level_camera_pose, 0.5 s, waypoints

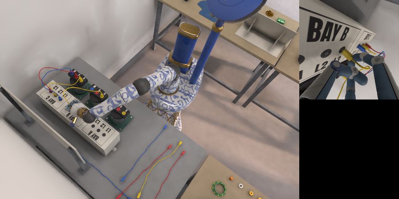R -382 1317 653, -60 60 53, -44 -80 41, 23, tips 0 27 99, 10 12 143, -9 12 142. Base. Camera 1488, 7 87 48, 100 -8 0
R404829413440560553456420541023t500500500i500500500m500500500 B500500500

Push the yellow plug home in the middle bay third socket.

R405833413441561554455420540010i484487490m514489491
